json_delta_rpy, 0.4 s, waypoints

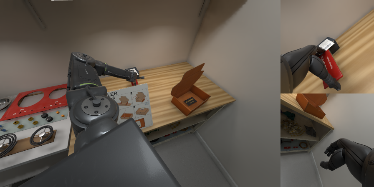R 415 -234 917, 19 8 -98, 90 40 20, 26, tips 13 20 104, 17 59 105, 4 58 105, -10 59 102, -23 61 92. L 421 618 949, 20 12 -97, -37 -91 -19, 81, tips 13 17 100, 18 -95 102, 4 -93 103, -10 -93 101, -23 -86 87. Base. Head 55 48. Camera 97 66 1492, 38 55 -74, 82 -57 0

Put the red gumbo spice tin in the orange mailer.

{"right": {"position": {"x": 0.4, "y": 0.1, "z": -0.3}, "rotation": {"roll": 0.1, "pitch": 0.0, "yaw": 0.0}, "thumb": {"thumb_x": 0.3, "thumb_y": -0.6, "thumb_z": -0.1}, "index": {"index_x": 0.4, "index_y": -0.1, "index_z": 0.1}, "middle": {"middle_x": 0.0, "middle_y": 0.1, "middle_z": 0.4}, "little": {"little_x": 0.0, "little_y": 0.4, "little_z": -0.2}}, "left": {"position": {"x": 81.4, "y": -119.0, "z": 42.4}, "rotation": {"roll": -9.0, "pitch": 10.0, "yaw": -8.3}, "thumb": {"thumb_x": -0.1, "thumb_y": -27.3, "thumb_z": 5.8}, "index": {"index_x": -1.1, "index_y": 18.6, "index_z": 5.3}, "middle": {"middle_x": -0.1, "middle_y": 4.2, "middle_z": 0.8}, "ring": {"ring_x": 0.1, "ring_y": 6.3, "ring_z": 1.9}, "little": {"little_x": 0.0, "little_y": -0.1, "little_z": 0.3}}, "base": {"forward": -0.1, "left": 0.1, "turn_left": 0.0}, "head": {"pan": -0.2, "tilt": 0.0}}
